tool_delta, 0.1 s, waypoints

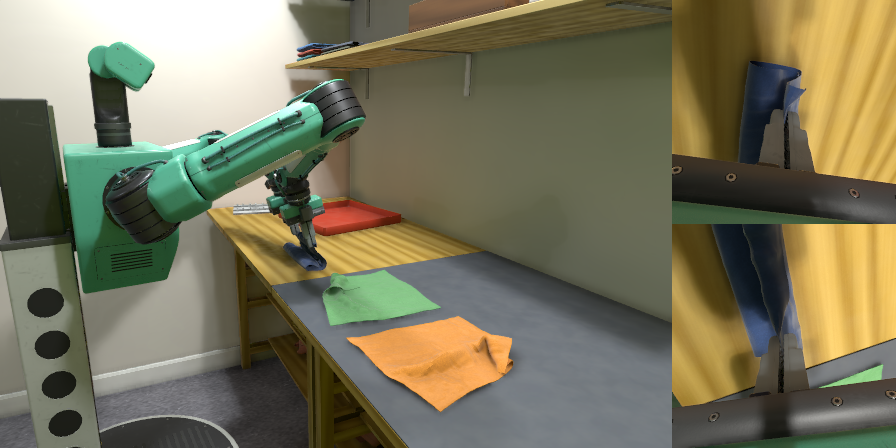R -71 370 1256, 23 97 10, 89 -25 37, 2. L -128 371 1393, 23 97 9, 89 -25 38, 2. Base. Camera 443, 0 25 97, 100 0 0

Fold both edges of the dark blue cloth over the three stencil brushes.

R501460516481500500498 L501459518481500500498
